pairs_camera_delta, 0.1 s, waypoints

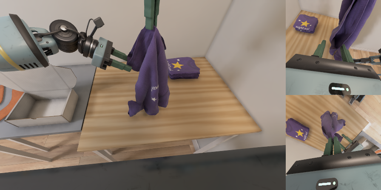R 22 -192 298, 1 62 78, -63 61 -48, 5. L -57 -122 432, 86 26 43, 6 79 -61, 48. Base. Head -5 52. Camera 551, 0 -62 -79

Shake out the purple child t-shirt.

R: position x=+1 y=+1 z=-1 grip=+2 | L: position x=+16 y=+5 z=+9 rotation rx=+0.1 ry=+0.0 rz=+0.0 grip=-5 | base forward=+0 left=+0 turn_left=+0.0 | head pan=-0.1 tilt=-0.3
